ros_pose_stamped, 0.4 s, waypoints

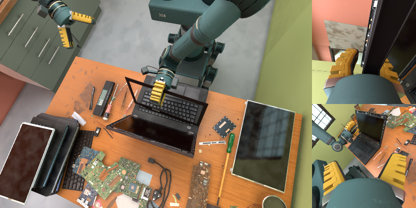R 507 -294 1132, 36 74 -56, 75 -59 -30, 87. L 629 20 1004, 100 1 -3, -3 0 -100, 27. Camera 793 172 1590, -25 -24 -94, -34 93 -15
right_pose: {position: {x: 0.5074, y: -0.2937, z: 1.1317}, orientation: {x: -0.823, y: -0.324, z: -0.342, w: 0.318}}
right_gripper: {position: 0.0870}
left_pose: {position: {x: 0.6292, y: 0.0201, z: 1.0039}, orientation: {x: -0.511, y: 0.504, z: -0.489, w: 0.495}}
left_gripper: {position: 0.0274}

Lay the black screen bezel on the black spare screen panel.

right_pose: {position: {x: 0.5074, y: -0.2936, z: 1.1318}, orientation: {x: -0.823, y: -0.324, z: -0.342, w: 0.318}}
left_pose: {position: {x: 0.6295, y: 0.0206, z: 1.0050}, orientation: {x: -0.517, y: 0.512, z: -0.481, w: 0.489}}
left_gripper: {position: 0.0000}
